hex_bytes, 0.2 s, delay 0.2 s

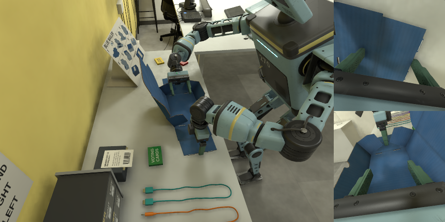R 57 657 799, 16 35 -92, -98 -2 -18, 81. L 114 714 524, 0 100 2, 17 2 -98, 107. Base. Camera 1527, -2 70 71, 100 3 0

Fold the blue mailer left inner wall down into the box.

7FF8008007FF80F7ED5528017FC80081A7FD80B103800800800
